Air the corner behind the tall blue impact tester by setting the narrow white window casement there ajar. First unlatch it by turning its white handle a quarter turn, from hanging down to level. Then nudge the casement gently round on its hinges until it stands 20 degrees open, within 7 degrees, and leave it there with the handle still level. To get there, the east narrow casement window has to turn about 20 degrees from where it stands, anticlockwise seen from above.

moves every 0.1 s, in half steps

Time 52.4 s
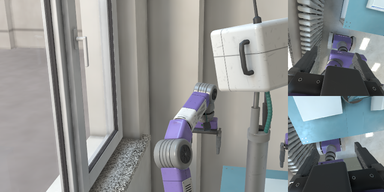C520 R643710614500600500597500477094e646667541 L553687608500600500597500477094e520656546

hold
R500498500 L500496500
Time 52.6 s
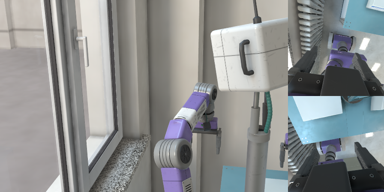C520 R643710614500600500597500477094e646667541 L553687608500600500597500477094e520656546

R500490500e500490500 L500490500e500490500
R500478500e500476500 L500480500e499476498
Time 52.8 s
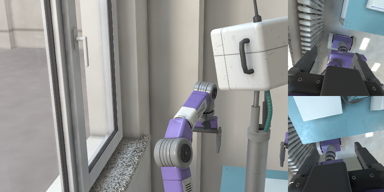C520 R643708614500600500597500477094e646666541 L553685608500600500597500477094e520656546

R500468500e500466500 L500468500e499466498
R500460500e500462500 L500460500e500462500
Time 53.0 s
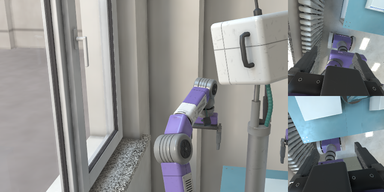C520 R643704614500600500597500477094e646662541 L553681608500600500597500477094e520652546

R500452500e499460503 L500452500e502460503
R500450500e498460504 L500450500e504460502
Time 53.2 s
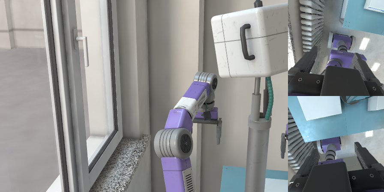C520 R643699614500600500597500477094e646658541 L553676608500600500597500477094e520647547

R500456500e498460501 L500456500e503460501
R500460500e500460500 L500460500e500460500
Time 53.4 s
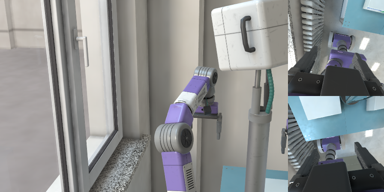C520 R643694614500600500597500477094e646654541 L553671608500600500597500477094e520643547

R500460500e500460500 L500460500e500460500
R500462500e500460500 L500462500e500460500
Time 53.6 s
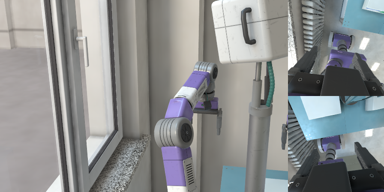C520 R643691614500600500597500477094e646649541 L552667608500600500597500477094e520638547

R500462500e500460500 L500460500e500460500
R500458500e500460500 L500458500e500460500
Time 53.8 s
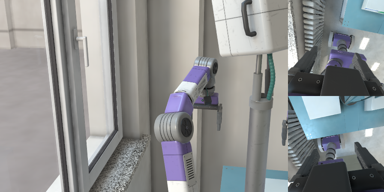C520 R643685614500600500597500477094e646645541 L552662608500600500597500477094e520634547

R500460500e500460500 L500460500e500460500
R500460500e500460500 L500462500e500460500
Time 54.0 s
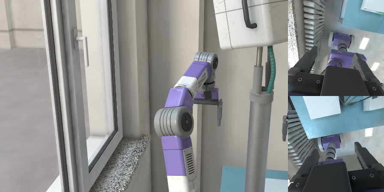C520 R643681614500600500597500477094e646640541 L552657608500600500597500477094e521630547

R500462500e500460500 L500462500e500460500
R500462500e500460500 L500462500e500460500
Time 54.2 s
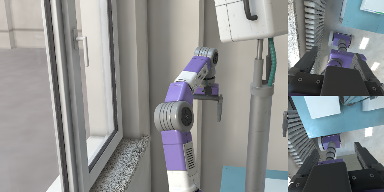C520 R643676614500600500597500477094e646636541 L553653608500600500597500477094e520625547

R500460500e500460500 L500460500e500460500
R500460500e500460500 L500460500e498460501
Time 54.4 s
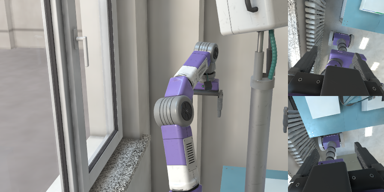C520 R643672614500600500597500477094e646631541 L553649608500600500597500477094e520621547

R500460500e500460500 L500460500e500460500
R500462500e500460500 L500462500e500460500
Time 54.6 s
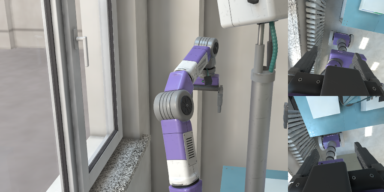C520 R643668614500600500597500477094e646627541 L552645608500600500597500477094e520616547

R500462500e500460500 L500462500e500460500
R500462500e500460500 L500462500e500460500
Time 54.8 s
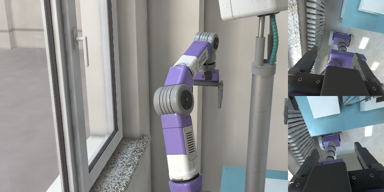C520 R643664614500600500597500477094e646623541 L552641608500600500597500477094e520612547

R500464500e502460499 L500464500e499460498
R500470500e503460498 L500470500e496460498
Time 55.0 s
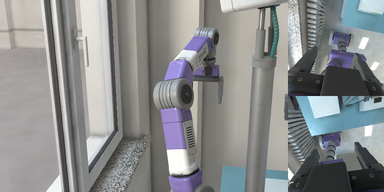C520 R643659614500600500597500477094e646618541 L553636608500600500597500477094e520608547

R500480500e503470498 L500480500e496470498
R500492500e502486499
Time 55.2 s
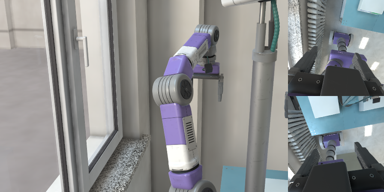C520 R643658614500600500597500477094e646614541 L553635608500600500597500477094e520604546

hold
hold
hold
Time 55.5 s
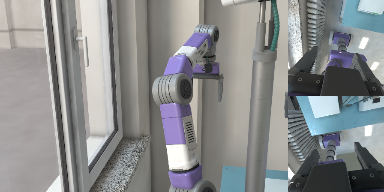C520 R643658614500600500597500477094e646614541 L552635608500600500597500477094e520604546

hold
L483488504509492503460
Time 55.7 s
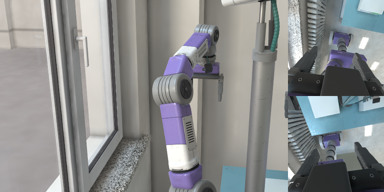C520 R643658614500600500597500477094e646614541 L552634608500600501598501478094e520604546

L463478510522484507460
L441466516527480508460
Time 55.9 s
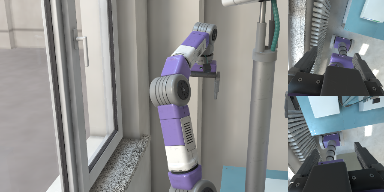C520 R643658614500600500597500477094e646614541 L549632609497600508598504483094e517603544

L425458517528480510500
L418454518529478512464
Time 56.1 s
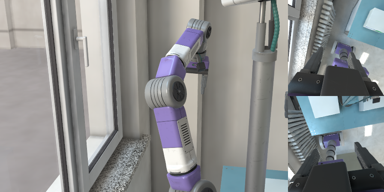C520 R643658614500600500597500477094e646614541 L538627611491598520599510494060e514603540

L418454521529478512500
L419454523529478512500
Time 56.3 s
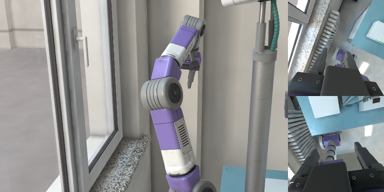C520 R643658614500600500597500477094e646614541 L529622613485594530599515504045e511603537

L418456521529478512500
L415456521529478512500
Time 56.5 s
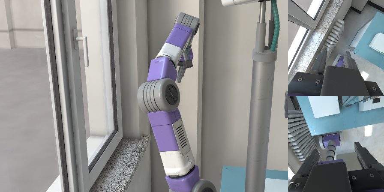C520 R643658614500600500597500477094e646614541 L520617616478590539597518514045e509604535

L416458522531478510500
L416458522531478510500
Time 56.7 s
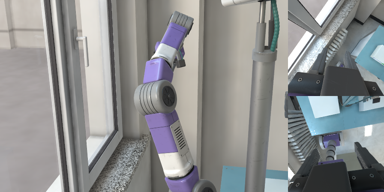C520 R643658614500600500597500477094e646614541 L511612618471584547595519524045e507604533

L415458523529478512500
L414460526529478512500
